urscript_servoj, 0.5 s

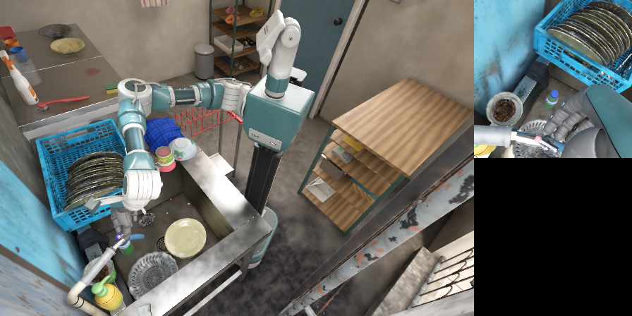R joints 104 35 -102 86 -100 99 -16, 630 -179 558, 40 20 -89, -28 -91 -32, 23, tips 15 28 125, 21 66 126, 4 66 125, -12 66 122, -28 69 109. Torso joints 732. Base. Camera 771 194 1251, -61 -26 -75, -48 87 9
servoj([1.8236, 0.6135, -1.7791, 1.5041, -1.7493, 1.7229, -0.2716])
rq_move(194)
set_thumb([0.015, 0.028, 0.125])
set_index([0.021, 0.066, 0.126])
set_middle([0.004, 0.066, 0.125])
set_ring([-0.012, 0.066, 0.122])
set_little([-0.028, 0.069, 0.109])
set_torso([0.732])
set_base([0.000, 0.000, 0.0000])

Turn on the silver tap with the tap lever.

rq_move(241)
set_thumb([0.015, 0.039, 0.125])
set_index([0.021, 0.056, 0.126])
set_middle([0.004, 0.056, 0.126])
set_ring([-0.012, 0.058, 0.122])
set_little([-0.028, 0.060, 0.109])
